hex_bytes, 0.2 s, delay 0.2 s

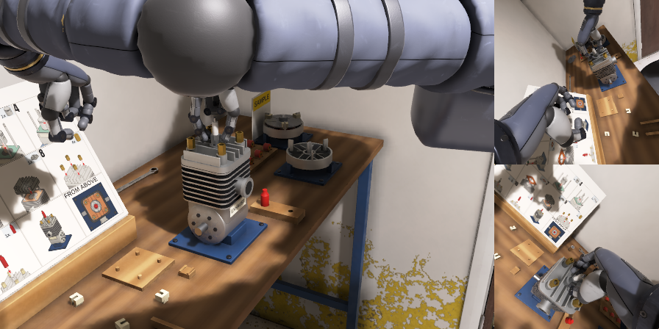R -62 362 912, -1 100 0, -94 0 33, 22, tips 15 29 124, 24 65 126, 6 66 126, -10 40 64, -21 39 58. L -249 286 718, 0 100 0, -23 0 -97, 12, tips 17 -28 106, 17 -67 108, 7 -43 74, -10 -40 66, -22 -39 59. Base. Camera 1380, -1 42 91, 100 1 0

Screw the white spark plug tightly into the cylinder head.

7F97F88038108013B8C26800800800800800800800800800800800800800800800800800800800800800DE0800800800800800800800800800800800800800800800800800800
